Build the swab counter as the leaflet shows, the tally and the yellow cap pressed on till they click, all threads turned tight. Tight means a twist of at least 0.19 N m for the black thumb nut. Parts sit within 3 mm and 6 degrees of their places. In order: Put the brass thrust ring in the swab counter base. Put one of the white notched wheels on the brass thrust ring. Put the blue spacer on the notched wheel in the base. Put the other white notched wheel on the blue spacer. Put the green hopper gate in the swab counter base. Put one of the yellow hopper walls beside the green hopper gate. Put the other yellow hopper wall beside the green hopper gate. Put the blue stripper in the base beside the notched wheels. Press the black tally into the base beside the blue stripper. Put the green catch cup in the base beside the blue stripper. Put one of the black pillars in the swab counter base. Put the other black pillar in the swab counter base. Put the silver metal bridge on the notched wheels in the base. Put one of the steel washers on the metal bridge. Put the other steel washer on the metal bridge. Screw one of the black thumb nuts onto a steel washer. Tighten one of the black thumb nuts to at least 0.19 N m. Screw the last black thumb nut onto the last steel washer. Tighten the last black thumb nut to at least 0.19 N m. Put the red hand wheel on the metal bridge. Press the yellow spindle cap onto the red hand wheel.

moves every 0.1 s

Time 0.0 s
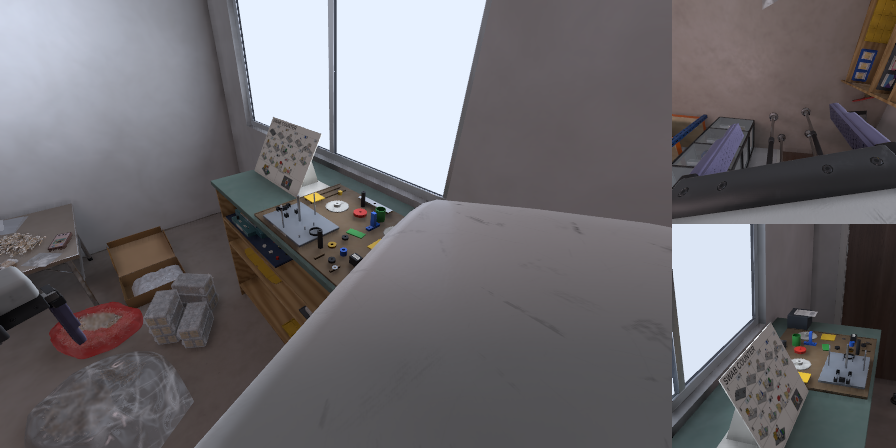C533 R404586299500600499552500586110e404550212 E441533

hold
B501501499
B505502495
B510505490
B516507484
B521510479
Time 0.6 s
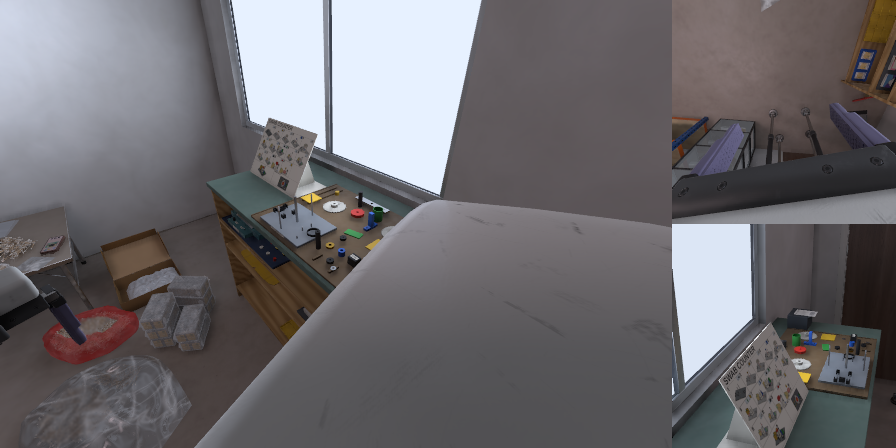C533 R404586299500600499551500586110e404550212 E441533

B526512474
B530514469
B535516464
B540518459
B545520455
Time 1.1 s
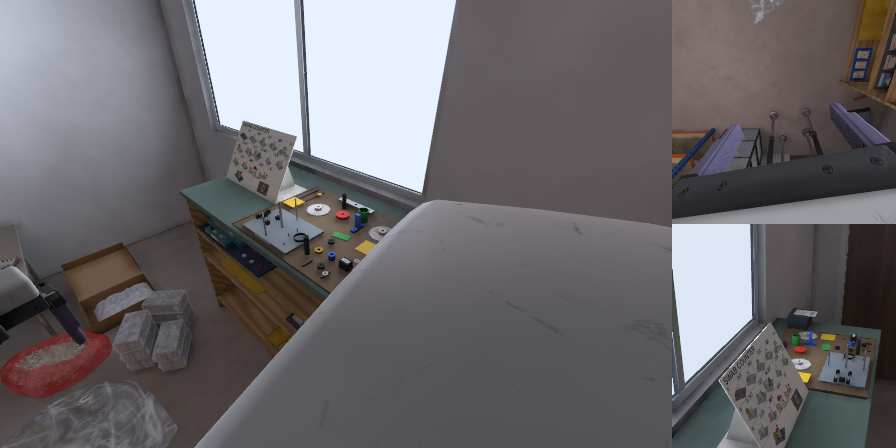C533 R404586299500600499551501586110e404550212 E441533

B549521450
B553523447
B556524443
B559525440
B562526437
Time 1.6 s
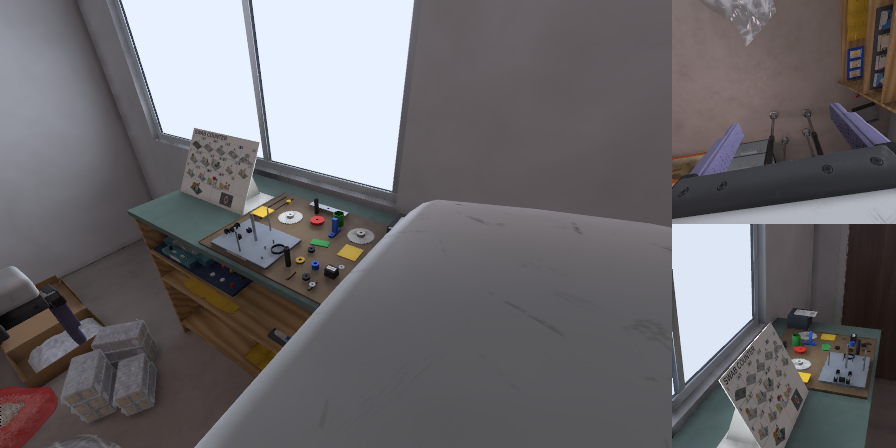C533 R404586299500600499551500586110e404550212 E441533

B565528435
B568529432
B570529430
B571529429
B572529428
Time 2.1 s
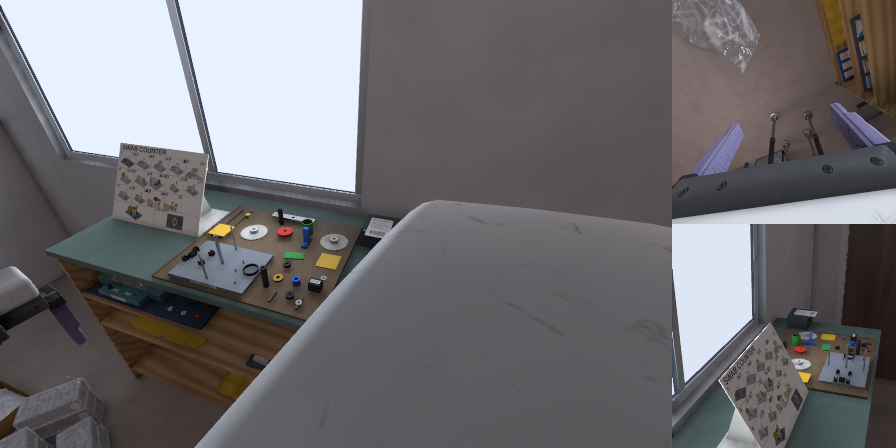C533 R404586299500600499551500586110e404550212 E441533

B572530427
B573530426
B573530427
B573530427
B571530428
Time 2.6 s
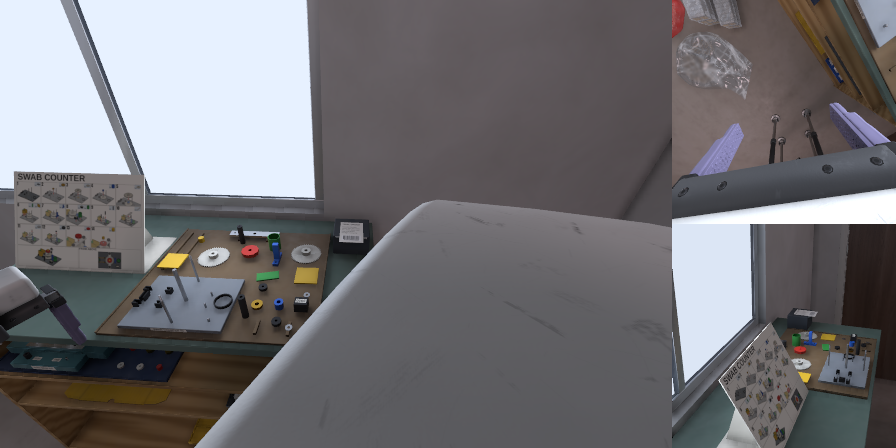C533 R404586299500600499551500586110e404550212 E441533

B570529429
B568528431
B566528433
B564527436
B561526439
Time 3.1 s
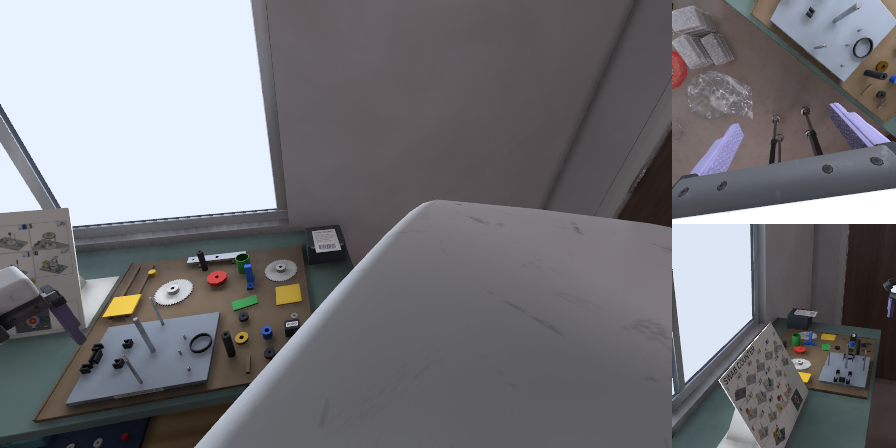C533 R404586299500600499551500586110e404550212 E441533

B558525442
B554524445
B551522448
B547520452
B543519457
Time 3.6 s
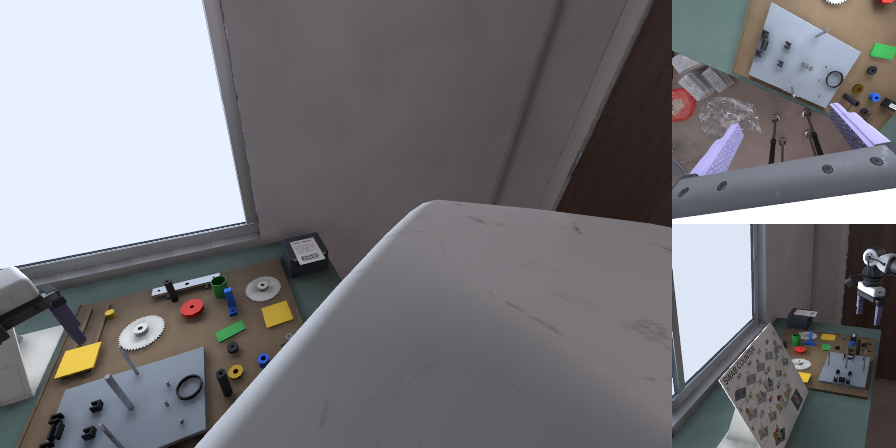C533 R404586299500600499551500586110e404550212 E441533

B538517462
B533515466
B528513471
B523511476
B518509482
